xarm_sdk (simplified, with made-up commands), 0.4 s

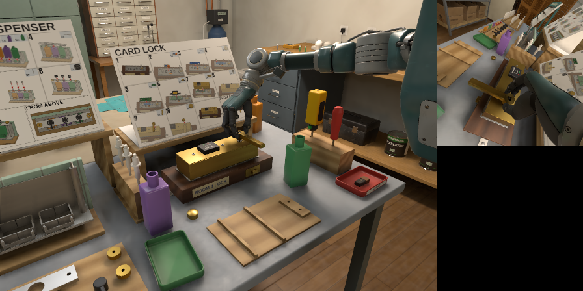R 615 2 924, -19 3 -98, -5 100 4, 19, tips 14 29 124, 23 63 126, 6 64 125, -10 43 56, -22 41 51. Camera -85 472 1288, 78 -44 -44, -50 -87 -1
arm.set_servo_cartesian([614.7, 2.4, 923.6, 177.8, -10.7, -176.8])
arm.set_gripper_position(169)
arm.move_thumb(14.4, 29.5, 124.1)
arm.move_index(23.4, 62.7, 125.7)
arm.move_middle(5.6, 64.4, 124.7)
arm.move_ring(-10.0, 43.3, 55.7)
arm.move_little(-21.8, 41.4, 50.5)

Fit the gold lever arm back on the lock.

arm.set_servo_cartesian([614.7, 2.8, 914.2, 177.7, -10.8, -176.7])
arm.set_gripper_position(37)
arm.move_thumb(19.3, 63.2, 109.9)
arm.move_index(20.6, 44.5, 118.7)
arm.move_middle(5.4, 48.7, 117.8)
arm.move_ring(-10.1, 43.5, 55.5)
arm.move_little(-21.2, 40.9, 50.9)
